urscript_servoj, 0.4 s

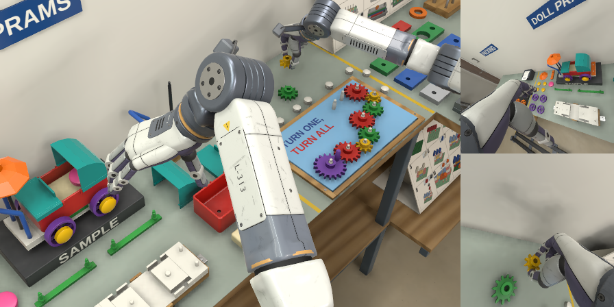R joints -4 57 21 76 30 -67 46, 427 -739 70, 2 1 -100, 43 -90 0, 15, tips 15 26 124, 16 68 125, 6 44 64, -10 41 57, -22 41 52. L joints 99 13 -70 80 61 -97 60, 625 -2 420, 0 0 -100, -100 0 0, 96, tips 15 12 123, 21 -106 124, 4 -106 125, -13 -107 122, -28 -104 102. Torso joints 725. Base. Camera 484 548 1074, 5 -68 -73, -100 -9 1
servoj([-0.0756, 1.0006, 0.3597, 1.3328, 0.5202, -1.1734, 0.8114]) # right
rq_move(214) # right
set_thumb([0.015, 0.026, 0.124]) # right
set_index([0.016, 0.068, 0.125]) # right
set_middle([0.006, 0.044, 0.064]) # right
set_ring([-0.010, 0.041, 0.057]) # right
set_little([-0.022, 0.041, 0.052]) # right
servoj([1.7326, 0.2205, -1.2174, 1.3891, 1.0617, -1.6966, 1.0518]) # left
rq_move(0) # left
set_thumb([0.015, 0.012, 0.123]) # left
set_index([0.021, -0.106, 0.124]) # left
set_middle([0.004, -0.106, 0.125]) # left
set_ring([-0.013, -0.107, 0.122]) # left
set_little([-0.028, -0.104, 0.102]) # left
set_torso([0.725])
set_base([0.000, 0.000, 0.0000])

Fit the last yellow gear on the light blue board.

servoj([-0.5426, 0.8194, 0.7881, 1.7280, 0.6144, -1.1920, 0.6819]) # right
rq_move(253) # right
set_thumb([0.016, 0.036, 0.122]) # right
set_index([0.016, 0.058, 0.122]) # right
set_middle([0.006, 0.045, 0.064]) # right
set_ring([-0.010, 0.043, 0.055]) # right
set_little([-0.022, 0.042, 0.051]) # right
servoj([1.7331, 0.2206, -1.2177, 1.3904, 1.0612, -1.6973, 1.0525]) # left
set_base([0.000, 0.000, -0.0001])
